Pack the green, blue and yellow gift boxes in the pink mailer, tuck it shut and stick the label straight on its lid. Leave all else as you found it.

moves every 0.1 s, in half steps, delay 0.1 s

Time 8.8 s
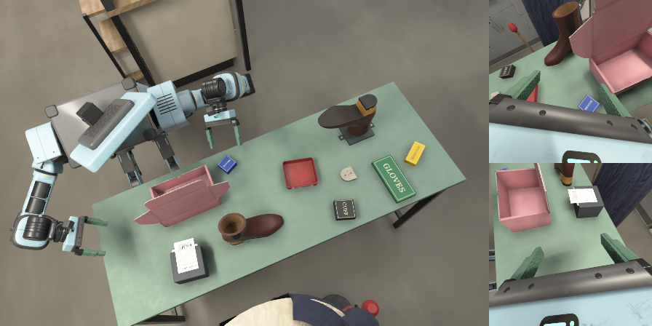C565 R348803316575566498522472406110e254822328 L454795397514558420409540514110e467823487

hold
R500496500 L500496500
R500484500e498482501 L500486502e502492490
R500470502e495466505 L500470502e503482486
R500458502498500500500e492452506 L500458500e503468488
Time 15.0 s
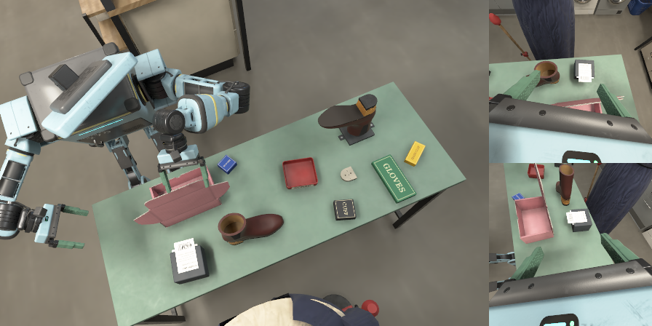C565 R348767316575566498522472406110e251783333 L433752341512575435401507490110e469755424

L506490491501492494500e492470498
L506490493500492494500e494478499
L505490495499492496500e494480499
L507498498501494496500e494484499
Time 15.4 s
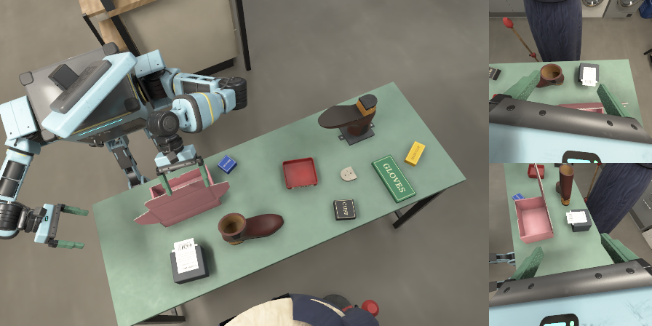C565 R348767316575566498522472406110e251783333 L435750339520575436402512484110e467748424

L505494497499496498500e498490501
L502496499499496498500e498494500
Le499498498
hold
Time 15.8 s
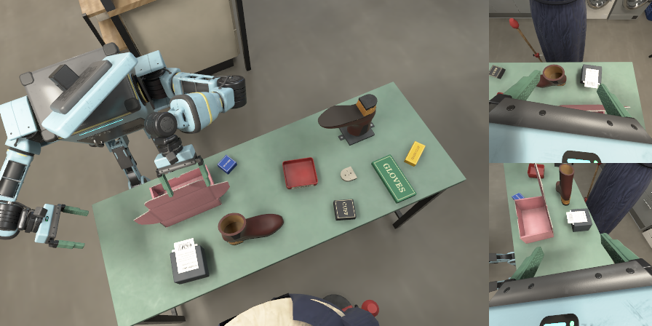C565 R348767316575566498522472406110e251783333 L435749338524574437403514480110e466746424

L500500500
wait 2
R502502499502508500500
R506506493506520501500
R509508490510532502500
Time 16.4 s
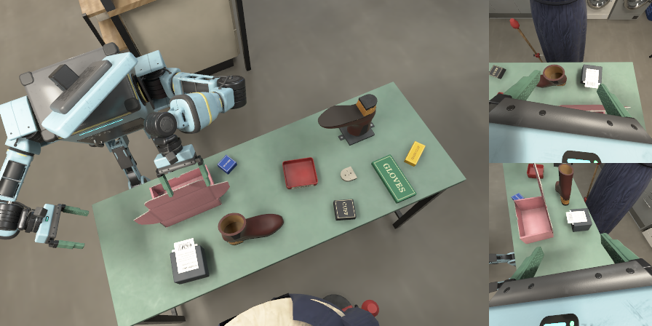C565 R348768315575566497520473406110e251783333 L435749338524574437403514480110e466746424

R511512488512540503500
R514512487514544503500
R514514487514546503500
R512514486514546503500
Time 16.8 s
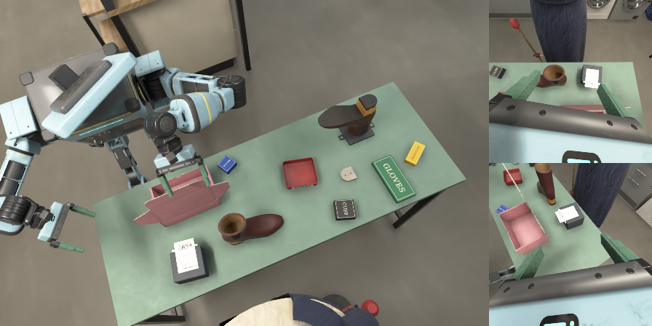C565 R350770313571569482494482402110e253782332 L435749338524574437403514480110e466746424

R512514486514546503500
R511514488515548506500
R511512488515546506500
R509514488514546503500
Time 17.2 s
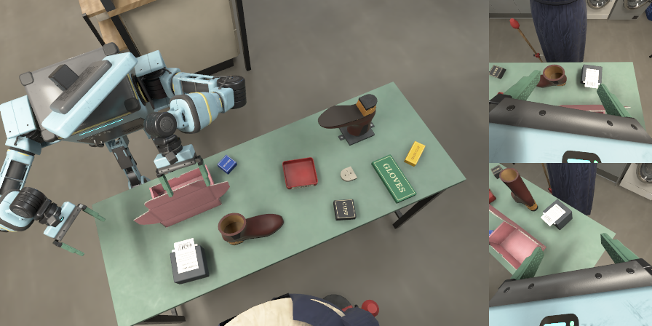C565 R353773310559574467460491409110e258779331 L435749338524574437403514480110e466746424

R509514490514546503500
R509514490514548503500
R511512490514546503500
R510514492516546504500e534466494
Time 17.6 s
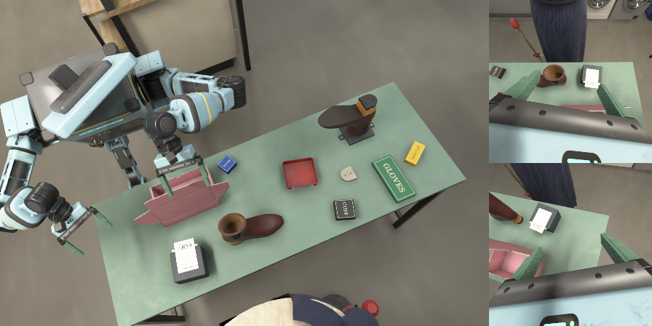C565 R355776308544579457431498427110e267776329 L435749338524574437403514480110e466746424

R508514492516546504500e526448496
R508512492514546503500e527444499
R508512494514546503500e529444501
R508516494515546506500e530448504
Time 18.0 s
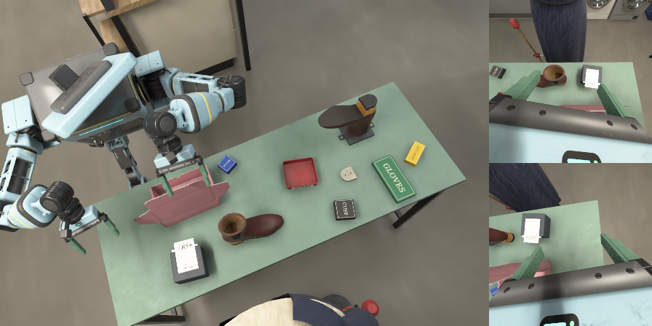C565 R357779306526585454411503455110e274767328 L435749338524574437403514480110e466746424

R508514494514546503500e536450505
R510514494514546503500e539450508
R510512494514546503500e541452510
R509508496512542503500e536460511
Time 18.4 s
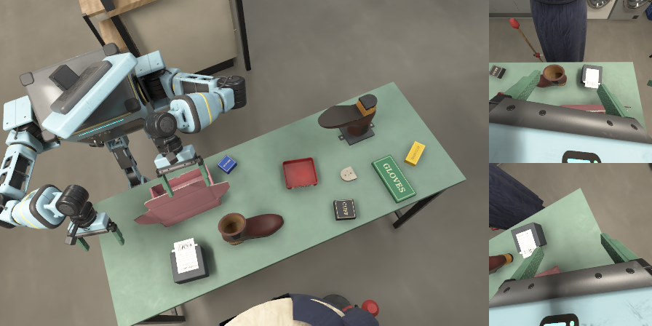C565 R359783305507591458401502489110e281756330 L435749338524574437403514480110e466746424

R507512498512534503500e531470510
R504504499508522502500e521480505
R502502500
hold
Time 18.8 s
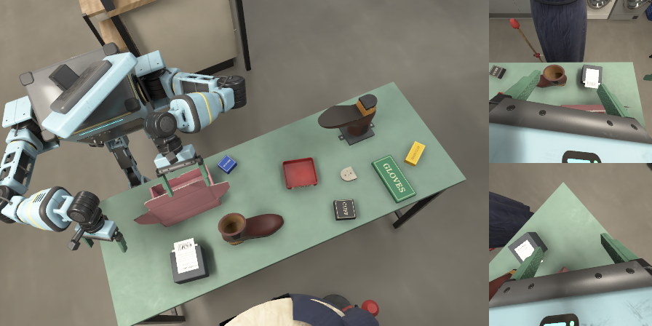C565 R361784304495594465401500515110e288749332 L436749338524574437403514480110e466746424

hold
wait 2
B501502501
B502505502
R502500499 B502507503
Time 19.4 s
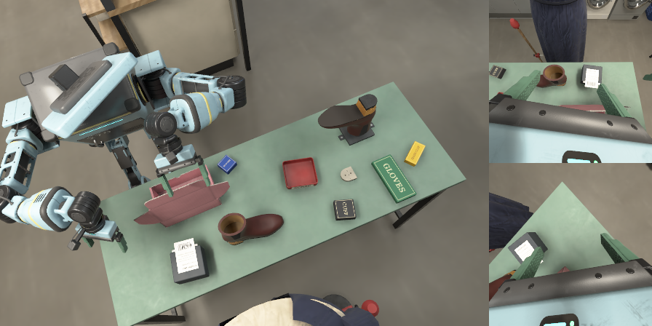C565 R361784304495594466401500515110e289749332 L436749339524574437403514480110e467746424

B503509504
B504511506
B505513507
B505515507
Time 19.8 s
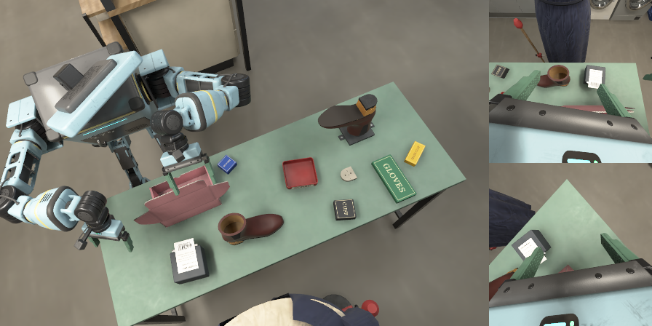C565 R367784305495594465401500514110e294749331 L441749340525574437403514479110e471746426

B506517508
B507519509
B508521510
B508523511
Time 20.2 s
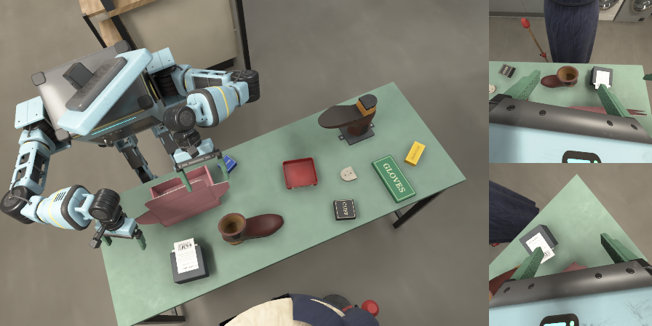C565 R378784306496594465401500512110e305749331 L451749343526574438404514476110e479746429

B508524512
B509526512
B510528513
B511530514
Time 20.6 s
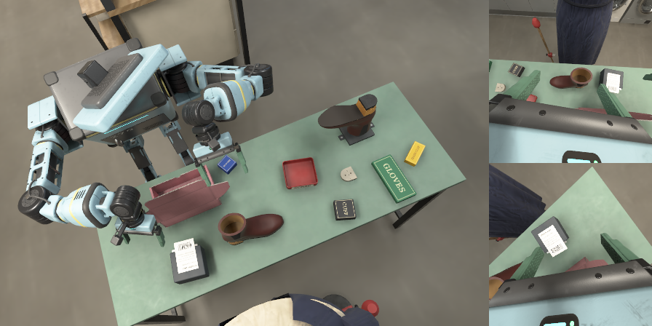C565 R394784308497594465400500508110e320749330 L466749348528574439405514473110e491746435

B511531515
B511533516
B511534516
B512535516
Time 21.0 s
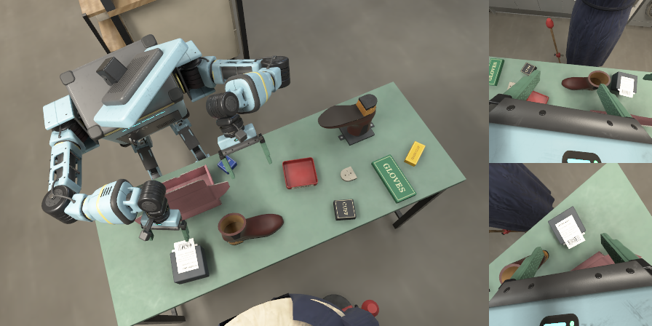C565 R415784311499594465400500504110e340749330 L485749354531574440406514469110e506746443

B513536517
B513537518
B513538518
B513539518
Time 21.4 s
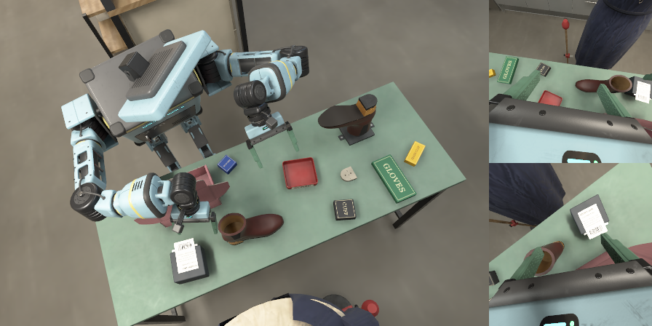C565 R438784316500594465400500498110e363749332 L506749363534574442408514464110e522746452

B513539519
B514540519
B514540519
B514540519
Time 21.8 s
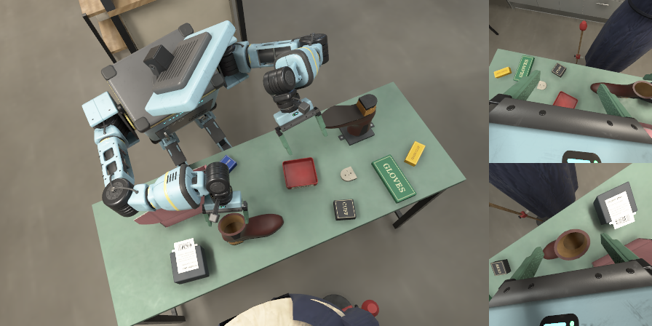C565 R464784324502594465400500493110e387749335 L529749374537574444410514459110e540746464

B514540520
B514541520
B514541519
B514541519
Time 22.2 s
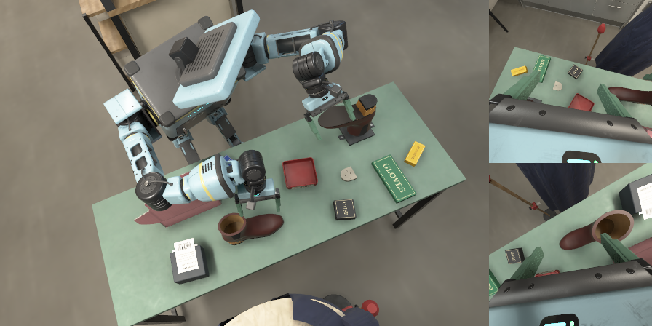C565 R490784332504594465401500487110e413749339 L552749387540574446413514454110e557746477

B514540519
B514540519
B513539519
B513538519
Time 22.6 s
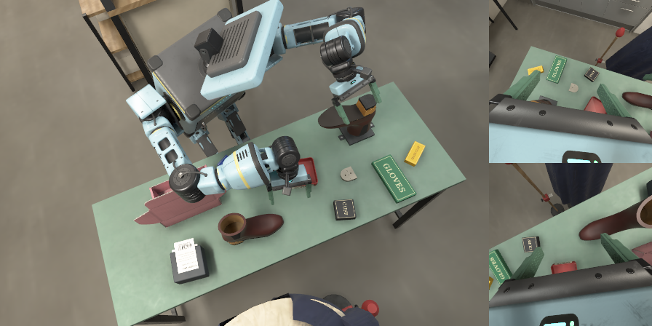C565 R515784343506594466402500481110e438749345 L574749400543574449415514449110e574746491

B513538518
B513537517
B513536517
B512535517
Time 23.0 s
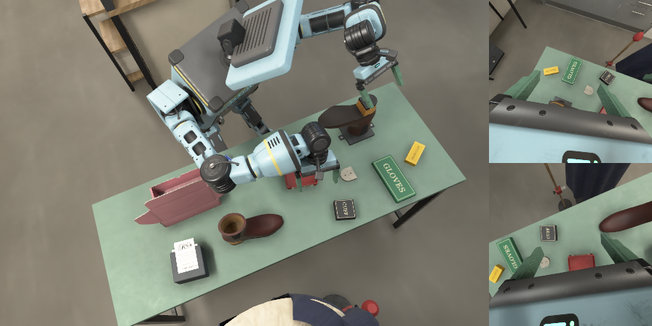C565 R538784354508594466403500476110e461749352 L593749415546574451418514444110e588746505

B511534516
B511533515
B511531515
B511529515
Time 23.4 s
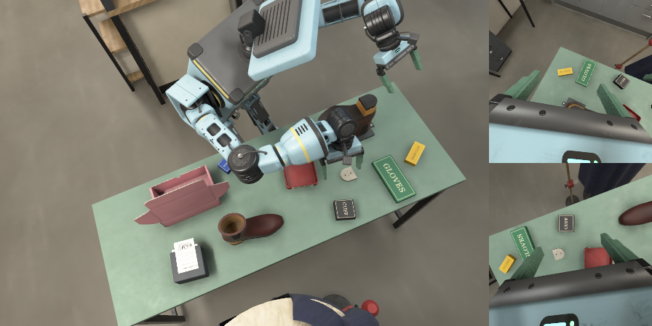C565 R558784365510594466404500471110e481749359 L610749429549574453421514440110e601746519

B510528514
B509527512
B508525511
B508523511
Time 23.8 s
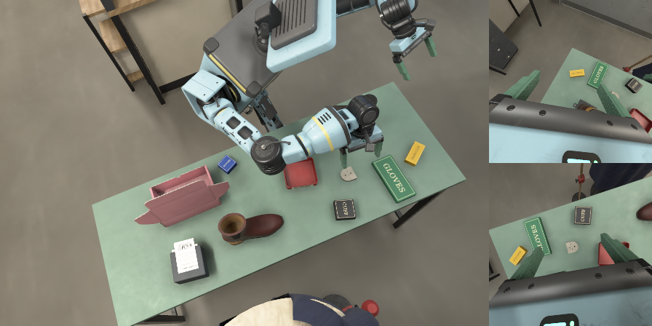C565 R574784375511594467406500467110e498749366 L624749441550574456424514437110e611746530

B508521510
B507519509
B506517508
B505515508
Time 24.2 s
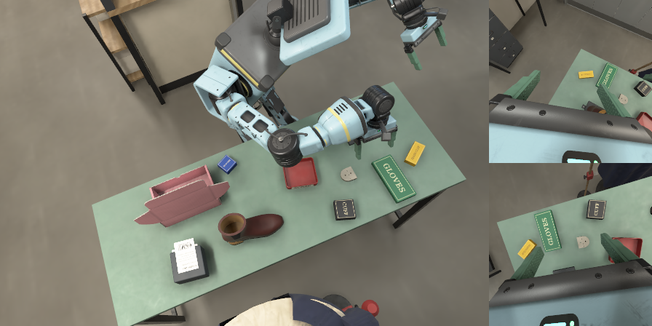C565 R587784383512594467407500464110e510749371 L634749450552574457426514434110e618746539

B505513507
B504511505
B503509504
B502507503
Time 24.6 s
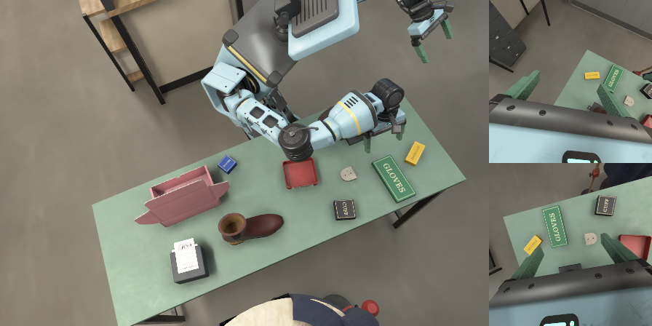C565 R594784388513594468407500462110e518749375 L640749456553574458427514433110e623746545

B502505502
hold
hold
hold
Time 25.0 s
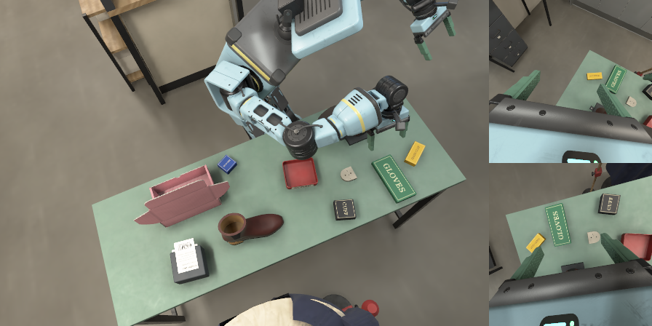C565 R597784390513594468408500462110e521749376 L643749459553574459428514432110e624746547

hold
hold
hold
hold
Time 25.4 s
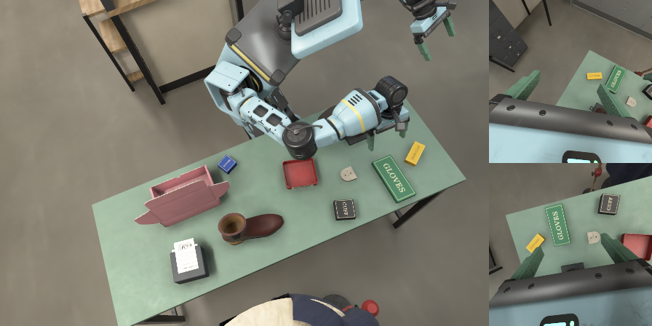C565 R597784390513594468408500462110e521749376 L642749458553574459428514433110e624746547

hold
R511526497
R524554494
R534580490
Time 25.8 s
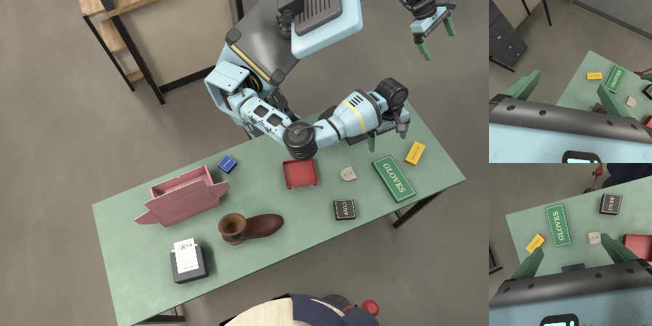C565 R598788390513594468408500462110e521750376 L642749458553574459428514433110e624746547

R540592488
R543600486
R545600487
R544598489
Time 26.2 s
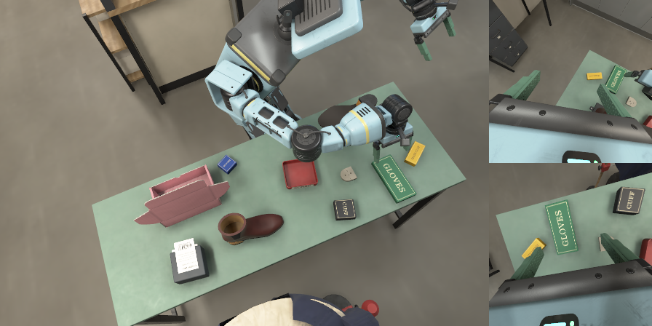C565 R607808387513594468408500462110e526760379 L642749458553574459428514432110e624746547

R542596488
R536582489
R529564493
R516534496
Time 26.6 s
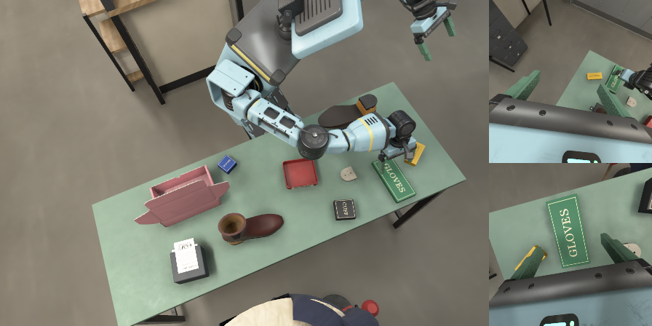C565 R616827385513594468408500462110e532771386 L643749458553574459428514432110e624746547

hold
R500500500
hold
R500502500
R501516494
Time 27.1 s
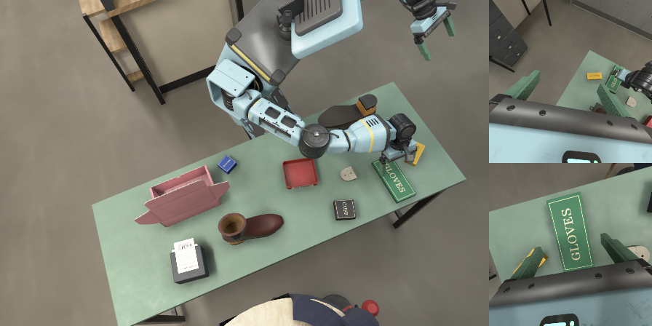C565 R617830384513594468408500462110e534773388 L642749458553574459428514433110e624746547

R502534490
R505548489
R505552489502498500500
R503548488
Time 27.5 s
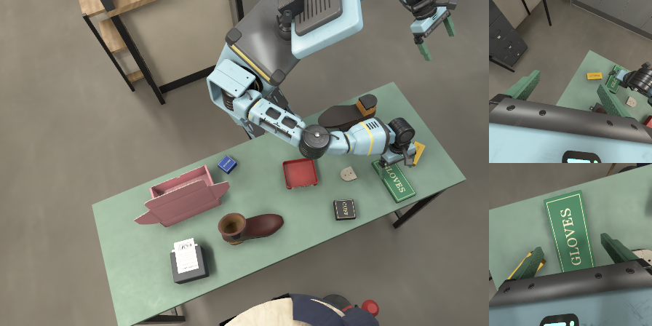C565 R617836383513594468408500462110e534777389 L642749458553574459428514433110e624746547

R502544490
R504534493
R501524496
R500512498
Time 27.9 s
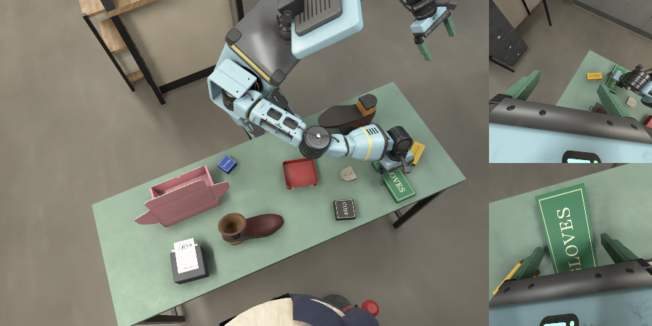C565 R618846381513594469408500461110e535782391 L642749458553574459428514432110e624746547

hold
hold
R500500500500500500472
hold
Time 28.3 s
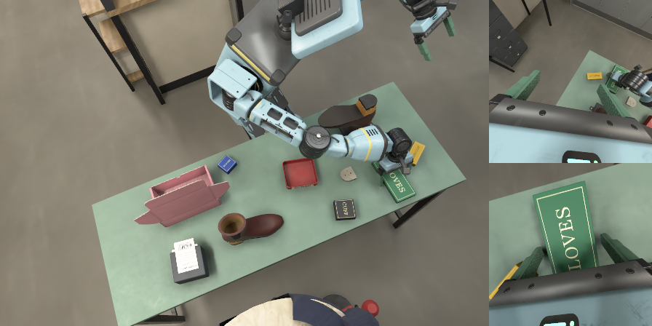C565 R618847381513594469408500461110e535782391 L642749458553574459428514433110e624746547

hold
hold
hold
hold
R500480500 L505528495503510503465
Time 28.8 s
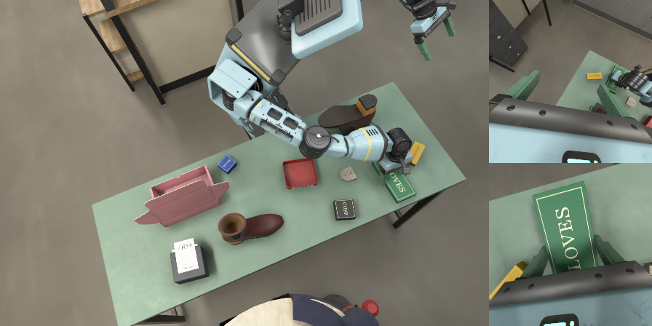C565 R618847380513594469408500461084e535782391 L643749458553574459428514433110e624746547

R500460500 L513558491507520504500
R502438499 L519582488511530507500
R502426500 L520594486511536507500
R500426500 L520602486513538507500
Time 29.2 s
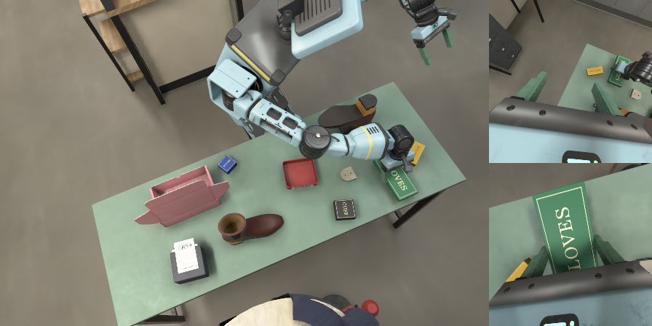C565 R618840380513594469408500461084e535778390 L645760457545578456419515444080e625752549

R500442500 L522602487512538509500
R500468500 L522602487512538509500e503538503
R500488500 L522604487513538507500e503534497
L522602487513538507500
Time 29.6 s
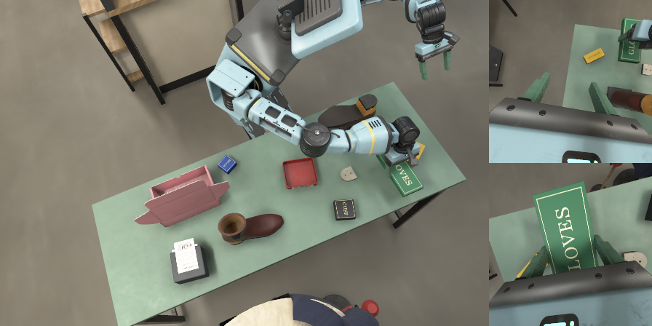C565 R618827380513594469408500461084e534772388 L650782454526584453405513471075e626762551

L520604486513538507500
L519604488513538507500
L521602489512538509500
L523602489512538509500
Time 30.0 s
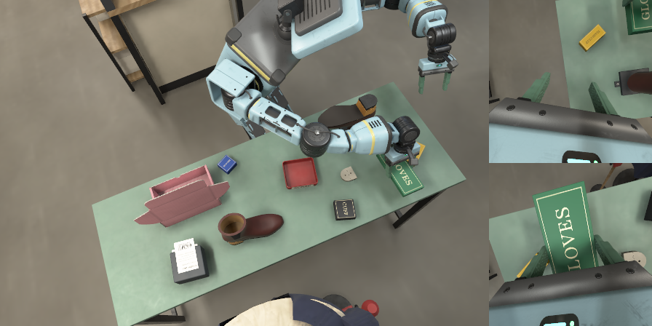C565 R618827380513594469408500461084e534772388 L654804451509590456400509499075e627770547

L521598489513536507500
L517584492511532505500
L514564493507526504500
L509536498504514501500
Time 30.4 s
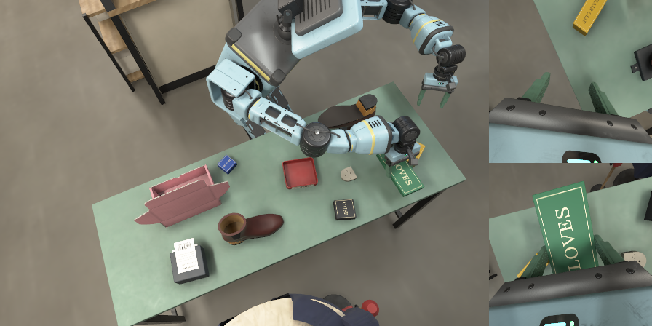C565 R618827380513594469408500461084e534772388 L659825449492593465403502526075e627778536

hold
hold
L500498500500500500500
hold
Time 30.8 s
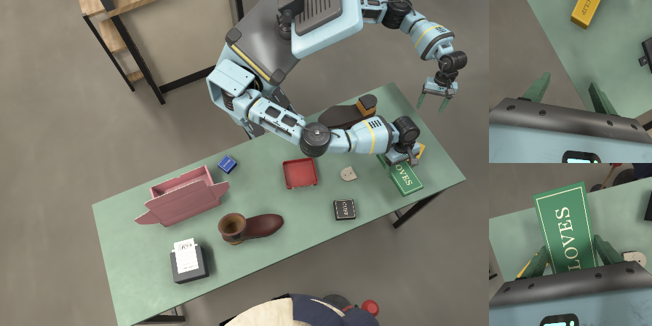C565 R618827380513594469408500461084e534772388 L660830448489594467405501532075e627780533

hold
B500500499
B500501490
B500502473
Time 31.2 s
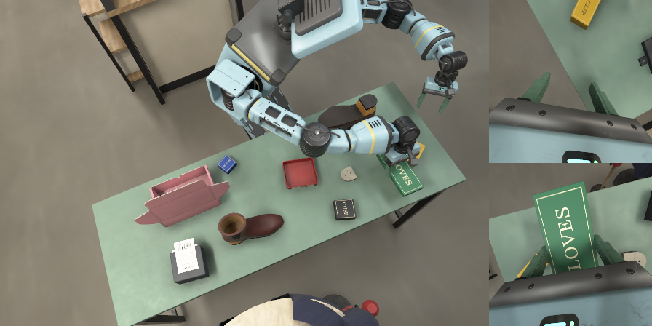C565 R618827380513594469408500461084e534772388 L660830448489594467405500532075e627780533

B501504455
B501505444
B501505440
B501504445
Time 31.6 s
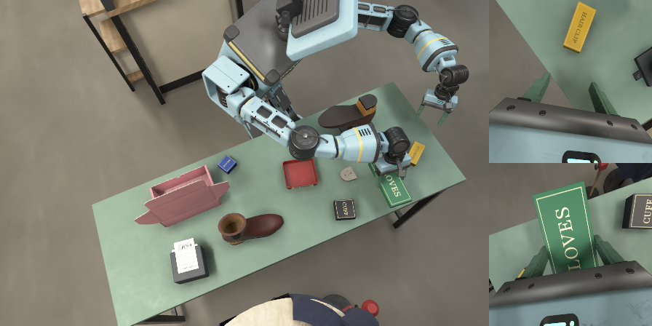C565 R605827367509594467404500472084e522772385 L654830430485594468410500543075e632780518

B500503456
B500502473
hold
hold
